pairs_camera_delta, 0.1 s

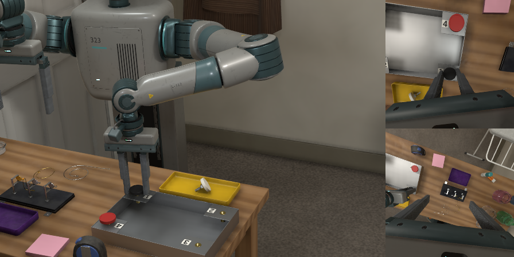R -415 -54 1578, 5 90 43, -96 -7 26, 128. L -144 154 1653, 5 90 43, -98 -3 18, 39. Camera 904, -5 -90 -43

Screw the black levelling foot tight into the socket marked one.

R: position x=+0 y=+0 z=+0 rotation rx=-0.1 ry=+0.0 rz=+0.0 | L: position x=+0 y=+0 z=+0 rotation rx=+0.0 ry=+0.4 rz=+0.2 grip=+17
